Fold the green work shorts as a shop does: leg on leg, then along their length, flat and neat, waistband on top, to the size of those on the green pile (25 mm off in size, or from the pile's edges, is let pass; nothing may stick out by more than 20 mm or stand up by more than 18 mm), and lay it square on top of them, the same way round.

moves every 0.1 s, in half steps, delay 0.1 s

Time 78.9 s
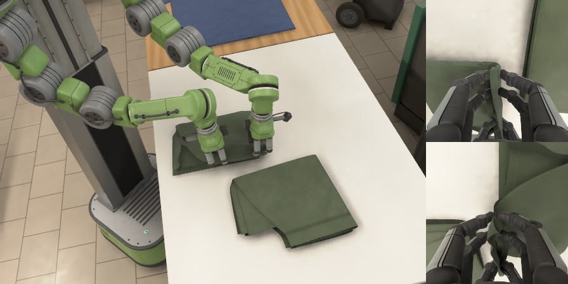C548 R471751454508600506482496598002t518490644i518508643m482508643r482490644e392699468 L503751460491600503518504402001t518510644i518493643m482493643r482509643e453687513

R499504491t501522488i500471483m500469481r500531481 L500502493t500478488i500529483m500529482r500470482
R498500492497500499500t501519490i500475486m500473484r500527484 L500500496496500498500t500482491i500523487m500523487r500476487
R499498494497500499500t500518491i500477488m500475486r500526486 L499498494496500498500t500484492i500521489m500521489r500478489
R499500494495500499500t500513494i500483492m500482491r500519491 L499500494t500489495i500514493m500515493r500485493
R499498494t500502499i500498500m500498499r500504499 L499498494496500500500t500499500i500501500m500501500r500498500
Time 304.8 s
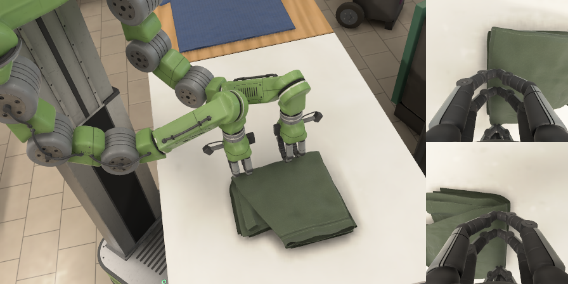C548 R490742436503600495474505596000t519496646i518505646m482504646r482495645e414698426 L528742446500600494526494404000t519504646i518494646m482496646r482505645e461701483

R537486510 L538486507
R537492510t500526482 L538492507
R540498511t500521487i500470479m500470479r500530480 L539496506t499477486i500533478m500531479r500470480
R540502511t500514491i500478486m500478486r500521487 L540502508t499484490i500525485m500522486r500478487
R537502510t500507495i500488493m500488493r500512493 L538502507t500491494i500515492m500513492r500488493
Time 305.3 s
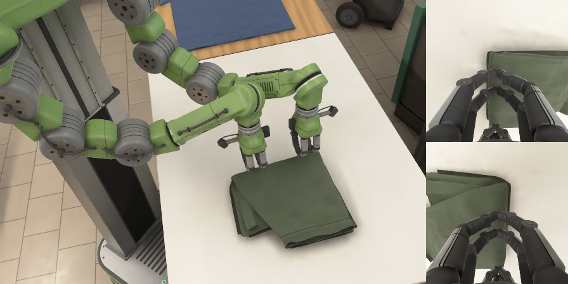C548 R501741438503600495474505596000t519495646i518505646m482505646r482495645e424693428 L538741448499600494526495404000t518504646i518494646m482496646r482505646e470698482

R522500507t500500499i500498499m500498499r500501499 L523500506t500498498i500505498m500503498r500498498
Rt500499499i500500499m500500499r500500499 Lt500499499i500503499m500501499r500499499
Lt500498498r500499499
Ri500499499 Lt500498498i500503498
hold
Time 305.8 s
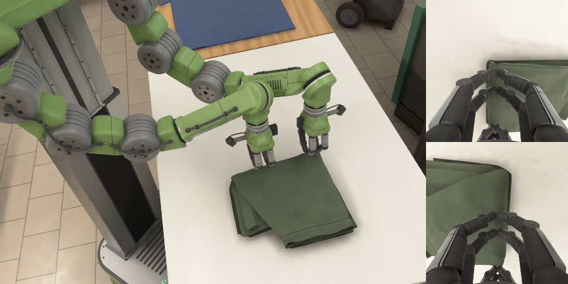C548 R504741439503600495474505596000t519492645i518506645m482506645r482493645e427692428 L541741449500600494526495404000t519507646i518494646m482494646r482507645e472697481

Rt500498501i500502502m500502501r500498501
R499502498 L499500498
Rm500501501 L499500498
R499500498t500500501i500499501m500499501r500500501
Rt500501501i500498500r500501501 Lm500503499r500497499
